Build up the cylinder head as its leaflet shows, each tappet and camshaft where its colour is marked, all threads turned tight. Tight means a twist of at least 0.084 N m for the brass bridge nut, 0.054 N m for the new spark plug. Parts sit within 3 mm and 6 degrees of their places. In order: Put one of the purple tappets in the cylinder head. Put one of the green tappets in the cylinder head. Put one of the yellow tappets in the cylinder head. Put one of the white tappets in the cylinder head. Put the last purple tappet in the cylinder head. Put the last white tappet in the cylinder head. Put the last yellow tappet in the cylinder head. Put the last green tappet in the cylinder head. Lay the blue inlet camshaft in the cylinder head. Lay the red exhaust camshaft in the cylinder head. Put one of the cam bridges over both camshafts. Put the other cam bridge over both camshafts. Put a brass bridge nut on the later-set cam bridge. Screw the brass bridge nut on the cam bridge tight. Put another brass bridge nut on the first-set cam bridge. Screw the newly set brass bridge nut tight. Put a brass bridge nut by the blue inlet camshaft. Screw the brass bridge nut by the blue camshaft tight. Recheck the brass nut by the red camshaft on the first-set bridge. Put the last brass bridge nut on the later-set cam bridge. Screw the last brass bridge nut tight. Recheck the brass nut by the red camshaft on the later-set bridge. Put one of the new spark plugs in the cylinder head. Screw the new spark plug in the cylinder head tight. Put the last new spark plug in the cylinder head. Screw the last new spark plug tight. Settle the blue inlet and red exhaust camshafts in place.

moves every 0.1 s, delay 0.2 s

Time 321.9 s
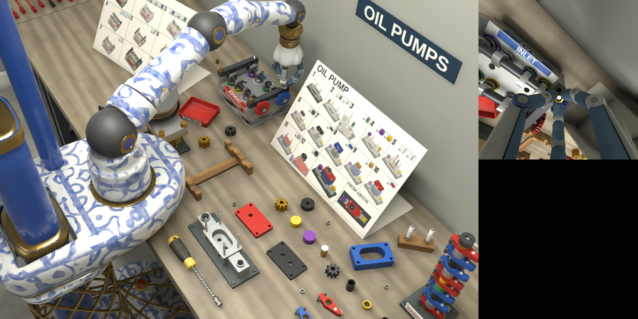C548 R540777579500600500570500428007t500490645i510507645m489507646e482692525

R499500501500496500500t500503499i496498498m504498498
R500499500500489500500t500499500i501500500m499500500
R501498498500480500500t500498500i501500500m499500500
R501499498500467500500t500498500i502500500m499501500
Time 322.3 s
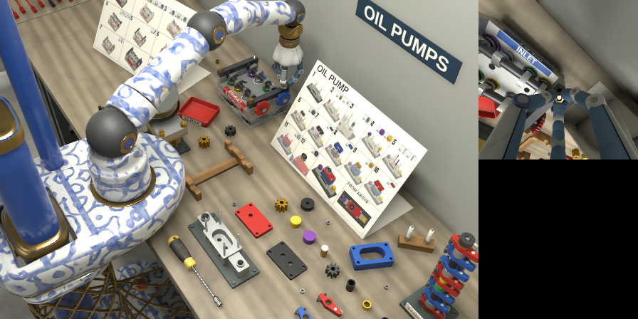C548 R540777579500600500571500430008t500490646i511507646m488507646e482692525

R500499499500455500500t500498500m499501500
R500499499500450500500t500498499i502501499m498502499
R501500499500449501500i502501499
R501500500500449501500m499501500
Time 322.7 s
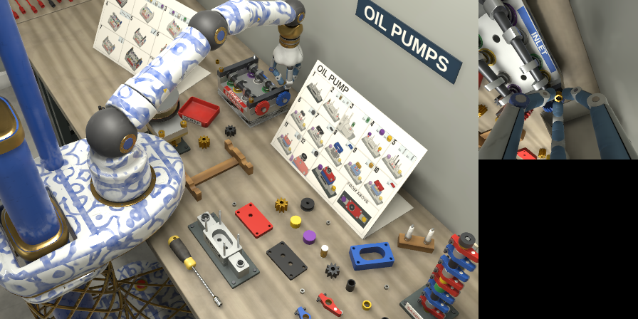C548 R540777579501600500596499471013t500487646i513508646m486508646e483691524

R500500501501449500500t500498501i501500501
R499499500501449500500t500497501i501500501
R500499500500450500500
R500500500500450500500
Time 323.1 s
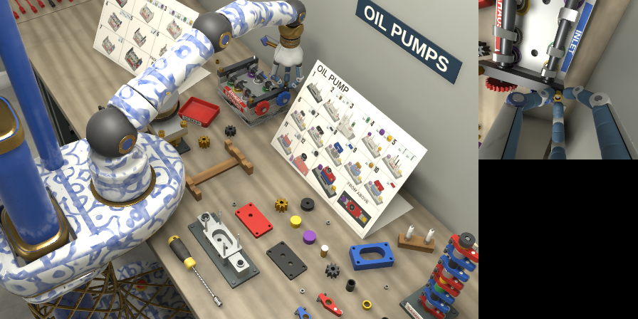C548 R540777579500600500588499547017t500485645i514509645m485509646e486691522

R500500500500449500500
R500499500500449500500i501500500
R500500500500449500500t500499500
R500500500500449500500
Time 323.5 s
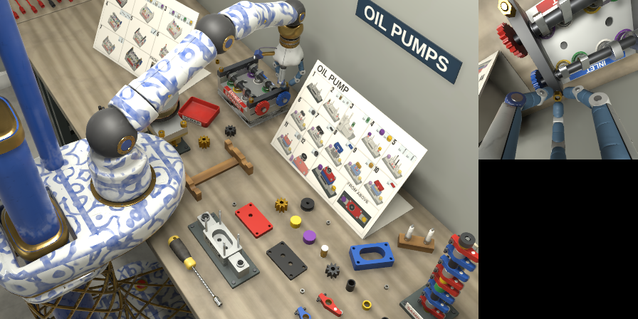C548 R540777579501600500530499596019t500482646i515509646m485509646e488691520

R500500500500451500500
R500500500500459500500
R500500500500470500500
R499500500500481500500
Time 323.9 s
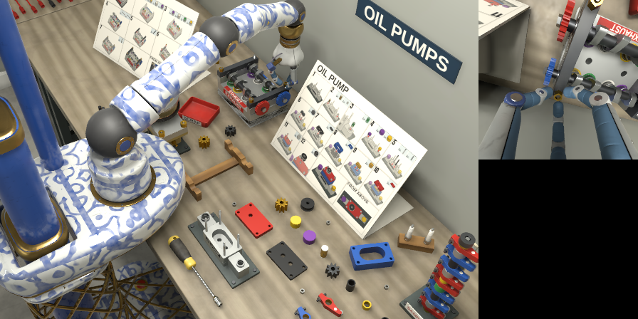C548 R540777579501600501454500589020t500482646i516509646m485509646e490691518

R499500500500490500500
R500500500500496500500
hold
hold
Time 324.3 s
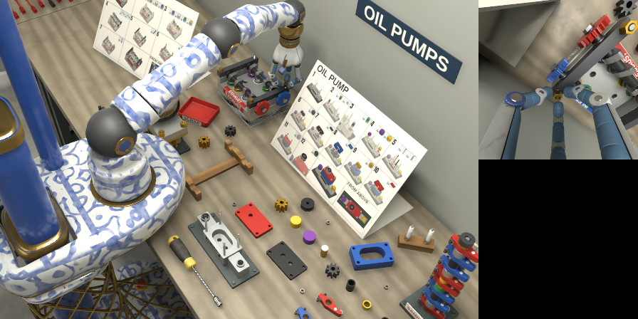C548 R540777579501600501428500570020t500482646i516509646m485509646e491691517

hold
Rt500504500i497498500m503498500
hold
Rt500504500i497498500m503498500
R500500499t500504500i496498500m504498500
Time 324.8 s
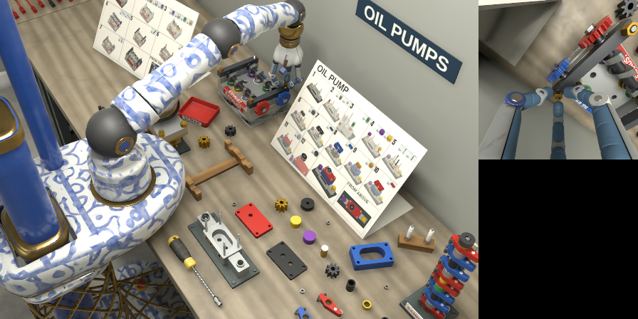C548 R540777579501600501428500569017t500483646i515509646m486508646e491692517

R500500499500501500500t500504500
R500499500500503500500t500500501i496498500m504498500
R499499500500513500500t500502499i498498499m502498499
R499500500500524500500t500507496i491495495m508495495
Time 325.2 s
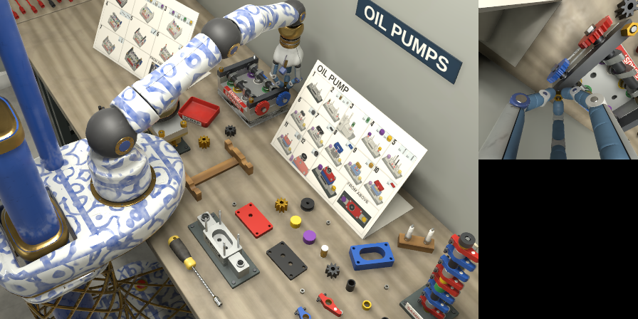C548 R540777578501600501428500570011t500487647i512507647m489507647e491691517

R500500500500537500500t500512493i486492491m514492491
R500500500500547500500t500513493i485492490m515491490
R500499499500550500500
R500499500500551500500i486493491
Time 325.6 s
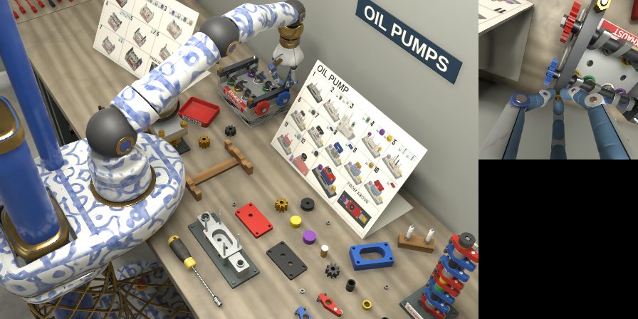C548 R540777579501600500466500594008t500488646i511505646m490506646e490691518

R500499500500552500500m514490491
R500499500500552500500
R500499499500551500500
R499499499500551500500
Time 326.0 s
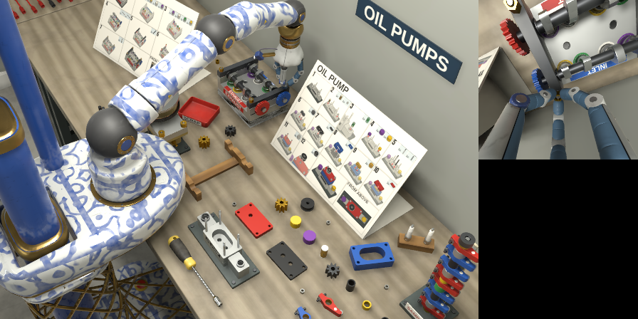C548 R540777579500600500543500590007t500488646i510505645m490506646e488691520

R499499500500552500500
R500498500500552500500
R500498500500551500500
R500499499500551500500
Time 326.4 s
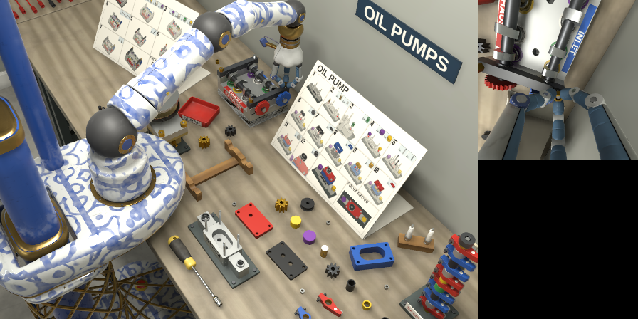C548 R540777578500600500595500533007t500488646i510506646m490506646e486691522

R499499499500551500500
R499498500500549500500
R500498500500539500500
R500498500500527500500
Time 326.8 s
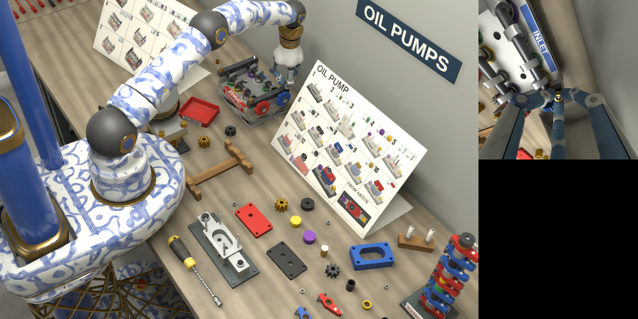C548 R540777578500600500590500456007t500488646i510506646m490506646e484691524

R500498499500514500500
hold
hold
hold
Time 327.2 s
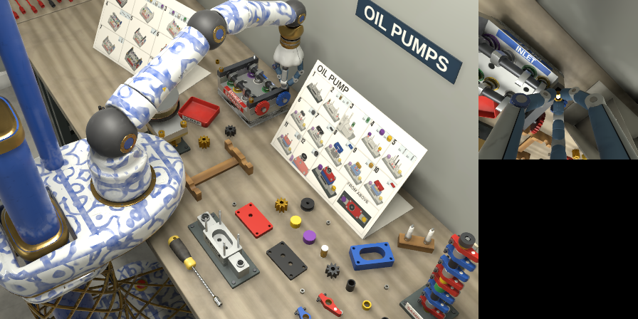C548 R540777578500600501570500428007t500488646i510506646m490506646e483691525

hold
hold
R499497499
hold
Rm513489490
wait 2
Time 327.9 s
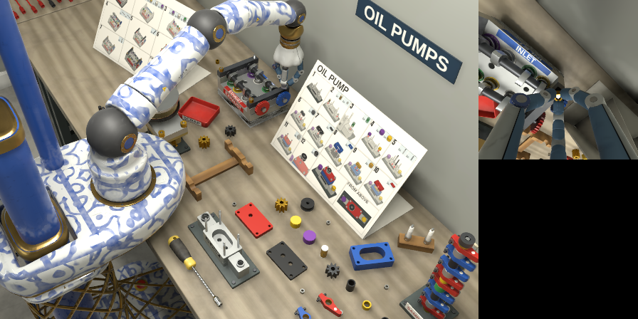C548 R540777578500600501570500429007t500488646i511506646m490506646e482691525

Rt500506497i492496496m507495496
R499497499500497500500t500501500i499500500m500501500
R499497499500490500500t500499500i501501500m499501500
R500497499500481500500t500499500i501501500m499501500
R500499500500467500500t500498499i501500499m498501500
R500500500500455500500t500497499i502501499m497501500
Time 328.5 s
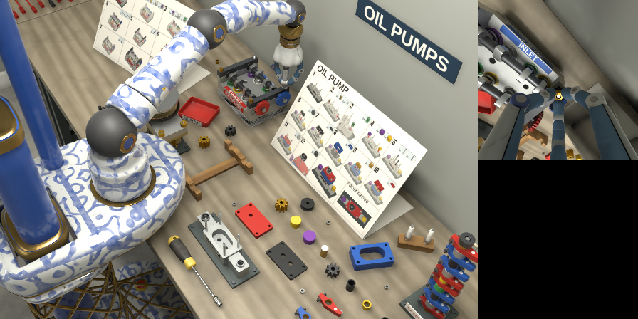C548 R540777578500600501578500437011t500487646i513507647m489507646e483691525

R500500500500450500500
R500500500500449500500
R500500500500449500500m499501500
R500500500500449500500t500499501i501500501m498501501
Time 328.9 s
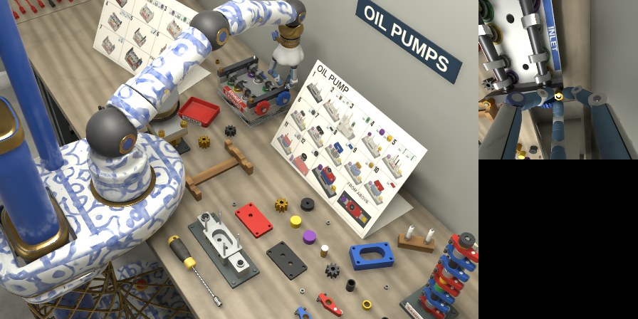C548 R540777578500600500600500500016t500484646i514508646m487508646e484690523

R500500499500449500500i501501501
R500500500500449500500t500499501
R500499500500449500500
R500500500500449501500
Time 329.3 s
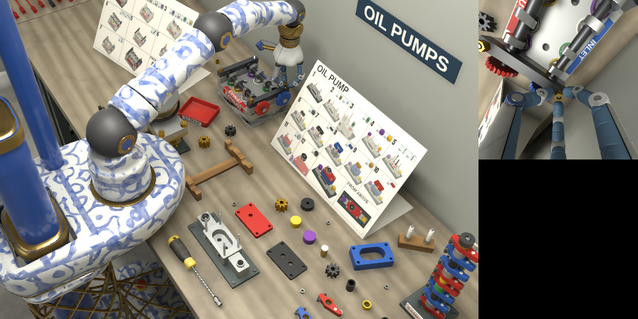C548 R540777578501600500570500571019t500482646i515509646m485509647e486690521

R500500500500449501500
R500500500500449500500
R499500500500449500500
R500500500500450500500
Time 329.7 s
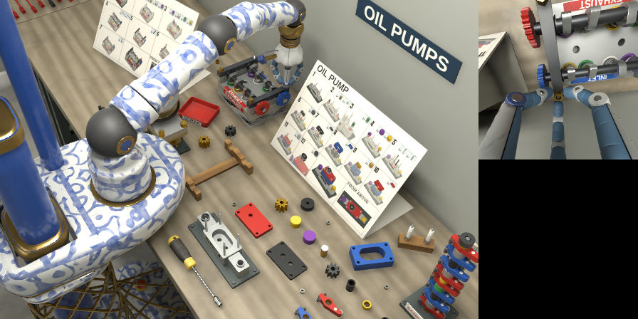C548 R540777578500600500500500600019t500482647i515509646m485509647e489691519

R500500500500459500500
R500500499500470500500
R500499499500481500500
R500499500500490500500
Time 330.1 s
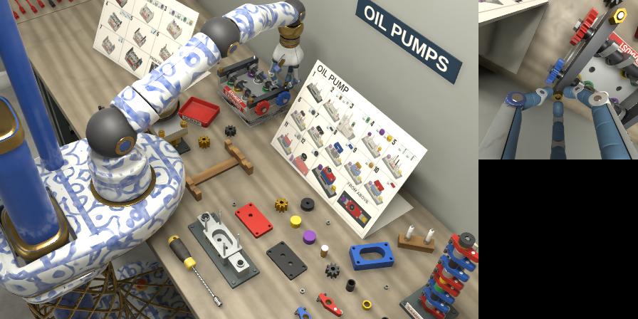C548 R540777578501600500437500577019t500482647i515509646m485509647e491691517

R499500500500496500500
hold
R500500500
hold
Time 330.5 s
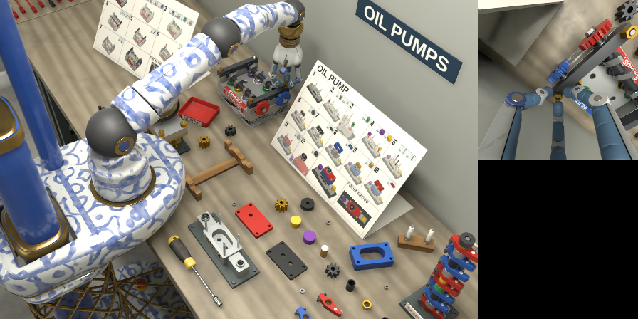C548 R540777578501600500426500568019t500482647i515509646m485509647e491691517

Rt500503500i498499500m503498500
R500500500500499500500t500505500i496497500m505497500
R500500500500497500500t500505500
R500500501500497500500t500505500i496497500m505497500
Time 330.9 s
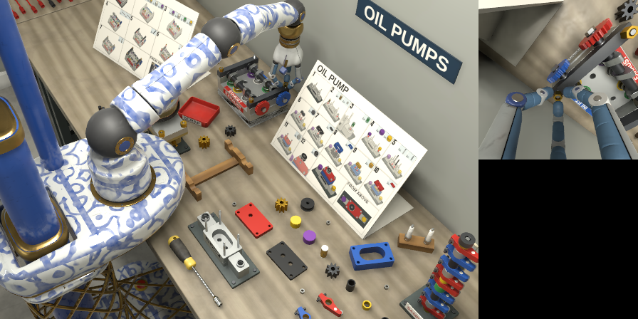C548 R540777578501600500426500568017t500483647i515509647m486508647e491691517

R500500501500498500500t500501500i495498500m501499499
Ri498499500
R500501500500503500500t500506497i494497496m508496496
R500500500500513500500t500511495i489494493m514493493
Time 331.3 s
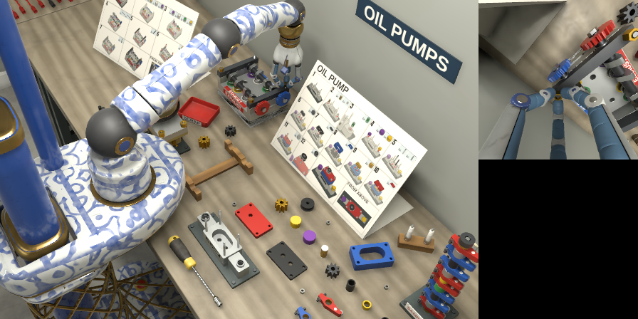C548 R540777579501600500424500565010t500486647i511506647m489506647e491692517

R500500500500524500500t500511495i489494493
R500500500500537500500m512492493
R499499500500548500500t500510495i488494493
R499499500500552500500t500511494i486493492m513490492
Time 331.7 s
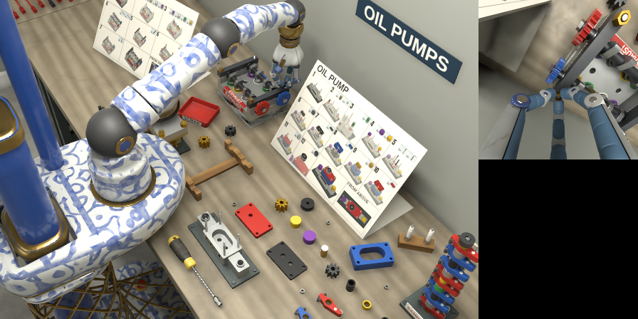C548 R540777579500600500444500583008t500488647i511505646m490506647e491692518

R499500500500552500500t500513493i485492490m515490490
R500499499500553500500i485492490m516490489
R500499500500553500500
R500499500500552500500
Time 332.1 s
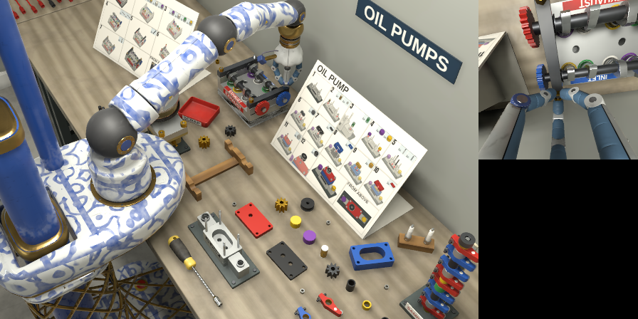C548 R540777578500600500520500598007t500488646i510506646m490506647e489691519

R499499500500553500500
R499499500500553500500
R500499500500553500500
R500499500500552499500
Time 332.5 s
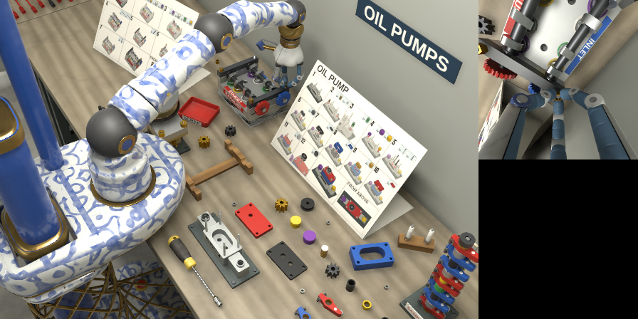C548 R540777578500600500585500553007t500488646i510506646m490506647e487691521

R500499500500553499500
R500498500500553500500
R500498500500551500500
R500499500500540500500m515489490
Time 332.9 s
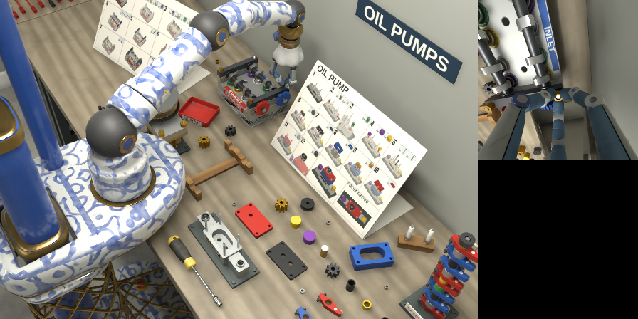C548 R540777578500600500597500475007t500488646i510506646m490506646e484691523

R500499500500526500500
R500498500500513500500
Rt500511495i487493493m513490492
Rt500509496i489494494m511491494
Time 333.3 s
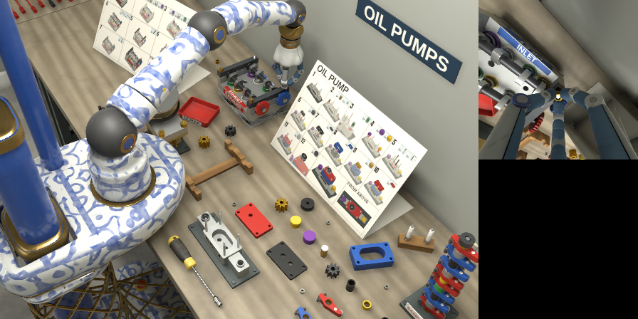C548 R540777578500600500571500430007t500488646i510506646m490506646e483692525

R500499500500500500500
hold
Rt500507497i492495496m509493495
R500499500500499500500t500502499i497498499m503498499
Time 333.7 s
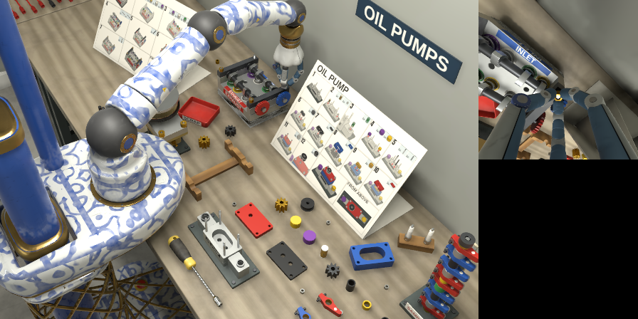C548 R540777578500600500570500428008t500488647i510506646m489506647e483692525

R500499500500497500500t500499500i501500500m499500500
R500499500500490500500t500499500i501501500m499501500
R499499500500481500500t500498499i502501499m498501499
R499500499500467500500t500498499i502501499m498501499
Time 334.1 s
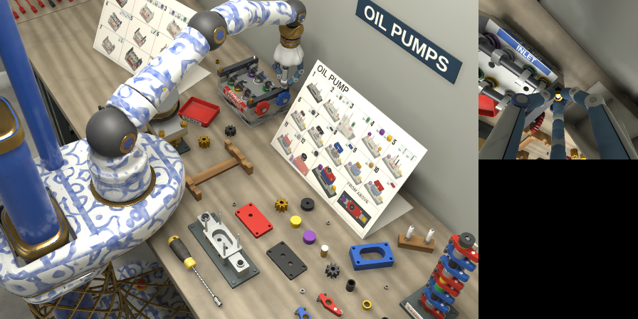C548 R540777578500600500573500432011t500486647i511506647m488507648e483692525

R500500499500455500500t500496500i504502500m496503499
R500500500500450500500i504502500m497502500
R500500500501449500500
R500500500501449500500i501501500
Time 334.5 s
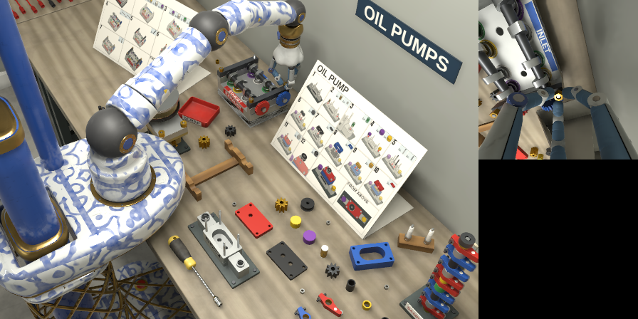C548 R540777578500600500598500480017t500484646i514508646m486508647e484691524

R500499500500448500500t500499500
R500500500500449500500
R500500500500449500500
R500499500500449500500
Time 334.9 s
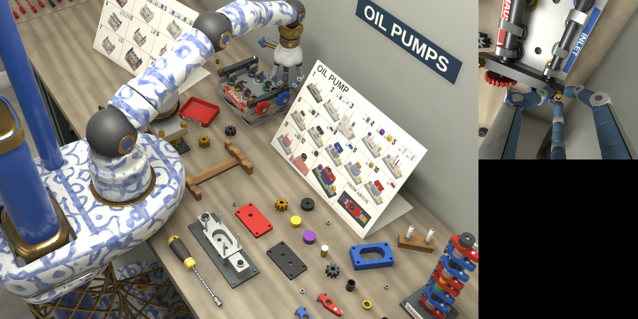C548 R540777579501600500583499556020t500482647i516510646m484509647e486690522

R500500500500449500500
R500500500500449500500
R500500500500449500500
R500500500500449500500
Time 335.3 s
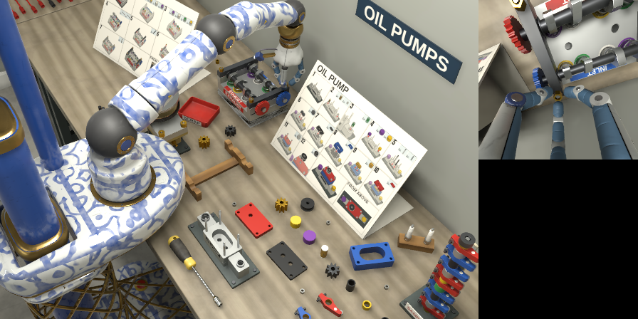C548 R540777579501600501519499598021t500482647i516510646m484509647e488691520

R500500499500451500500
R499500500500459500500
R500500500500469500500
R500500500500481500500
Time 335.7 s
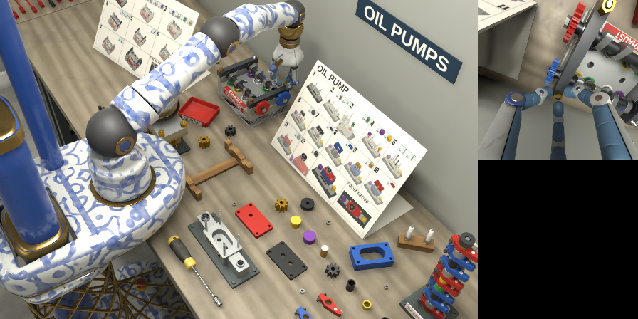C548 R540777579501600501446500584021t500482647i516510646m484509647e490691518

R500500500500490500500
hold
hold
hold
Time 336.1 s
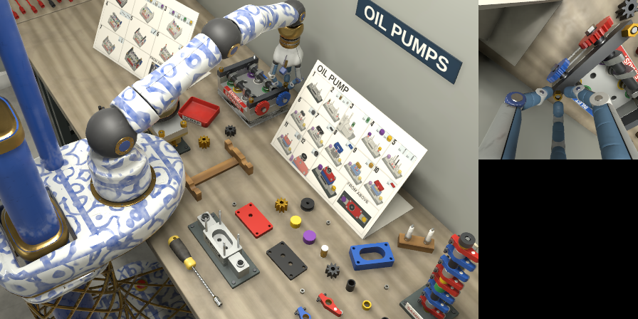C548 R540777579500600501426500568021t500482647i516510646m484509647e491691517

hold
hold
R500501500
hold
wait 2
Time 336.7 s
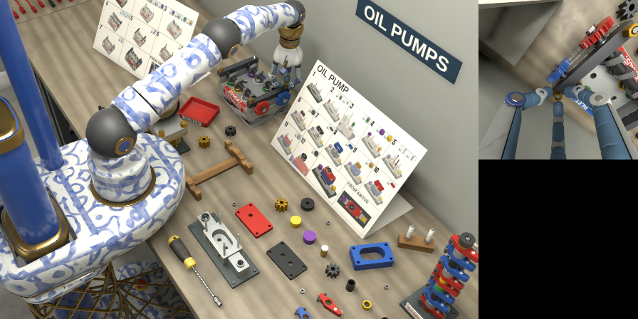C548 R540778579500600501427500568021t500482647i516510646m484509647e491692517

Rt500505500i496498500m505497500
hold
R499499500t500505500i496498500
R499499500500501500500t500505500i496497500m505497499
Rt500501499i496497500m505497499
R500500500500504500500t500500499i496497500m501499499
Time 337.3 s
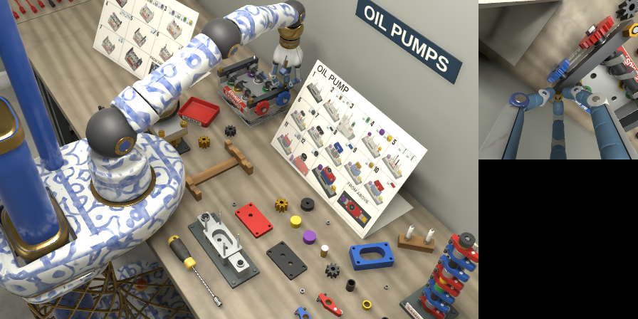C548 R540778579501600501427500568012t500486647i513508646m488507647e491692517

R500500500500513500500t500505498i497498499m504497498
R500500499500524500500t500511496i492495495m510494494
R500500500500537500500t500513495i489494493m513492493
R500500500500547500500i488494492m513491492
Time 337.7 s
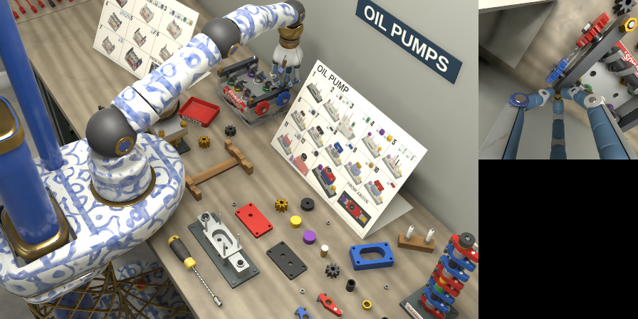C548 R540778579501600501434500575010t500486647i511506647m489506647e491692517

R499499500500550500500t500512494i487493492m514490491
R499499500500552500500t500513493i485492490m516489489
R500499500500552500500t500514493m517489489
R500499500500552500500
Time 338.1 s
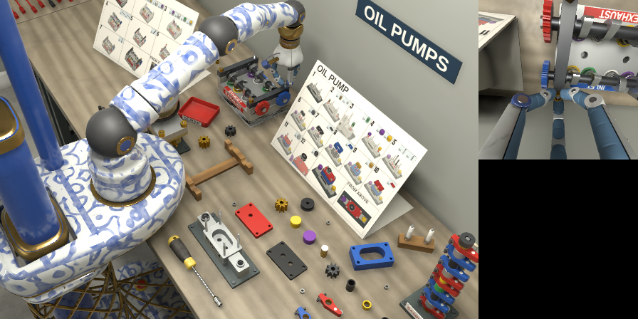C548 R540778579501600500494500600008t500488647i510506646m490506647e489691519

R499499500500552500500
R499499500500552500500
R500499500500551500500
R500499500500551500500
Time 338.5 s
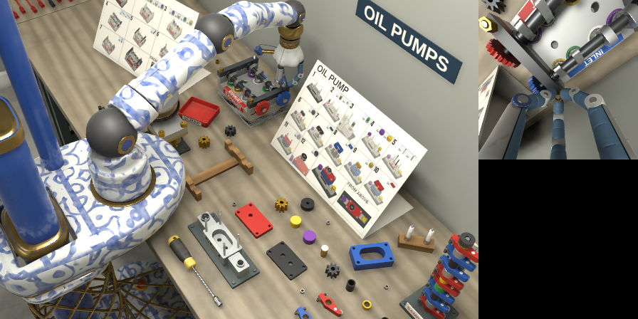C548 R540778578501600500567500574007t500488647i510506646m490506647e487691521

R500498500500552500500
R500498500500552500500
R500499500500551500500
R500499500500549500500
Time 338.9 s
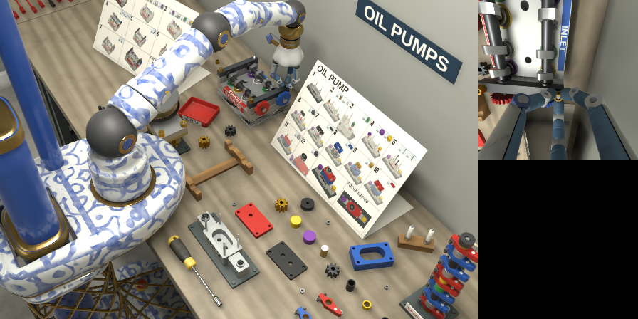C548 R540778578500600500600500504007t500488647i510506646m490507647e485691523

R500498500500539499500
R500498500500527499500
R500498500500514500500
Rt500511495i487493492m514489491
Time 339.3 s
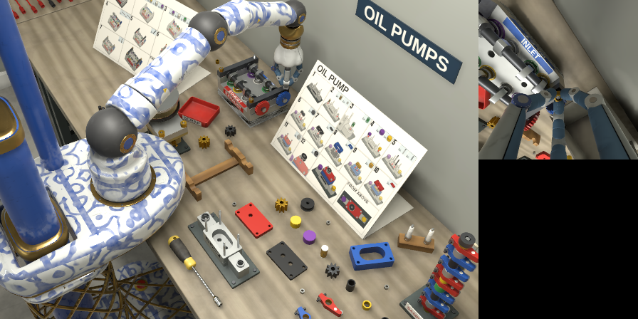C548 R540778578500600500578500438007t500488647i510506646m490507647e483692525

Rt500509495i489494493m511490492
Rm512490492
Rt500509495
Ri489494494
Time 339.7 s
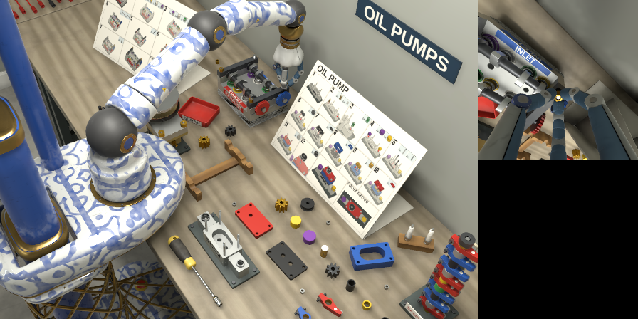C548 R540778578500600500570500428008t500488647i510506646m490506647e483692525

Rt500505498i494497497m506495496
R499499500500499500500t500501500i500500501m501500500
R499499500500494500500t500499500i501500500m499500500
R500499500500486500500t500498500i501501500m499501500
R500499500500474500500t500498500i502501499m498500500
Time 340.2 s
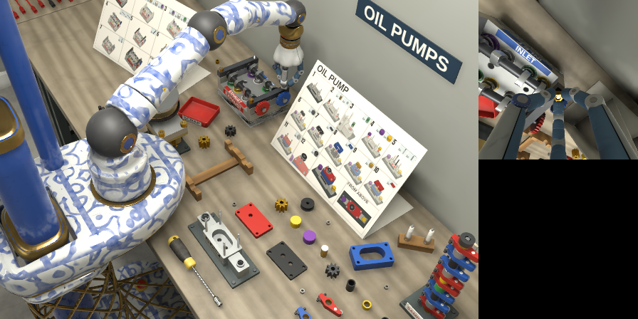C548 R540778578500600500571500430010t500487647i511507647m489507647e483692525

R500499500500460500500t500497500i502501499m498501499
R500498500500451500500t500496500i504502500m496502499
R500499499500449500500m496503498
R500500499500449500500i502501500m497502499
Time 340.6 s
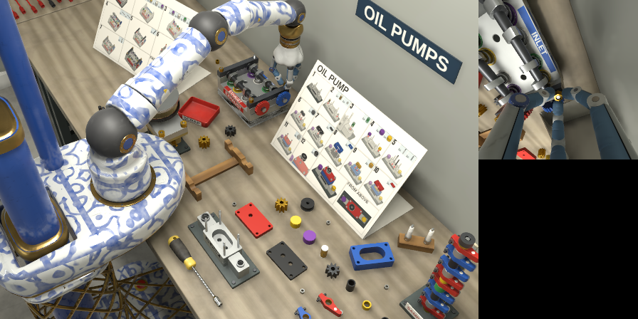C548 R540777579500600500596500471015t500484647i513508646m486508647e484691524

R499500500500449500500i501500500m499501500
R500499500500449501500m500500501
R500499500500449501500t500500499
R500500500501449500500m501499500
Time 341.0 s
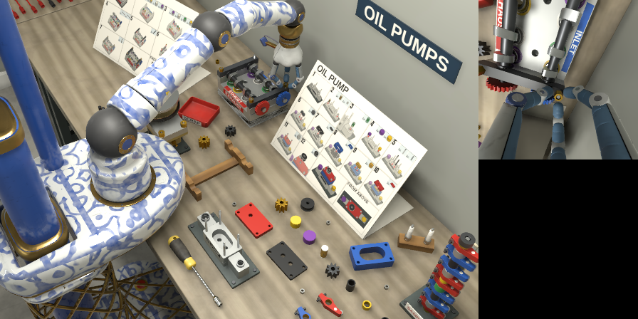C548 R540777578501600500588499548021t500482647i515509646m483510646e485691522

R500500500501449500500
R500500500500449500500
R500500500500449500500
R499500500500449500500
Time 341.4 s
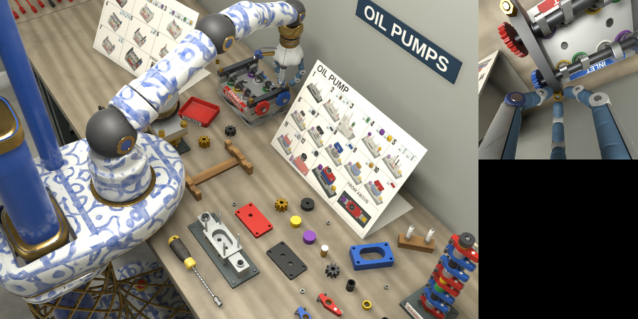C548 R540777579500600501529499596020t500482646i515509646m484509647e488690520

R500500499500449500500
R500500500500454500500
R500501500500464500500
R500502500500476500500
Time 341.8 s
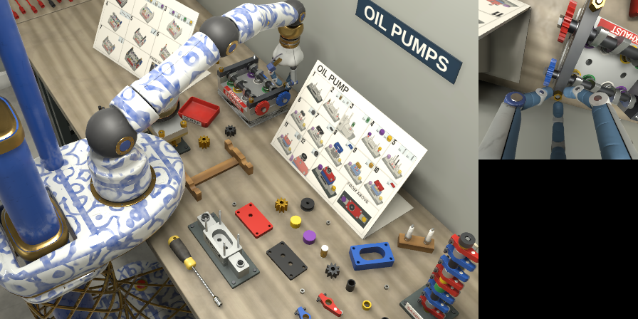C548 R540777579500600501453500588020t500482646i515509646m484509647e490691518

R500501500500486500500
R499500500500493500500
hold
hold
